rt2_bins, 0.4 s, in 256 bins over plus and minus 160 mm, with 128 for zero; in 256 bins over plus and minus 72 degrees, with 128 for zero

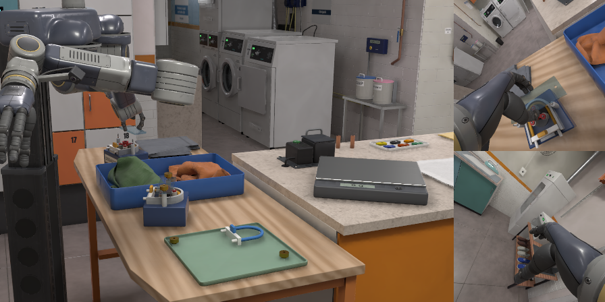R 82 -627 425, 0 -34 -94, 14 -93 34, 96, tips 15 -12 123, 21 106 124, 4 106 125, -13 107 122, -28 104 102. L 50 745 175, 1 -1 -100, -83 -56 0, 46, tips 15 -15 124, 24 -76 125, 7 -77 125, -10 -43 56, -22 -42 51. Base. Camera 451 -1596 699, 0 97 -26, 100 1 1

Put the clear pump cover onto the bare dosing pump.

0 128 128 128 128 128 128 0 128 128 128 128 128 128 128 128 128 128 128 128 128 128 128 104 143 116 128 128 132 171 128 128 128 128 128 128 128 128 128 128 128 128 128 128 128 128 128 128
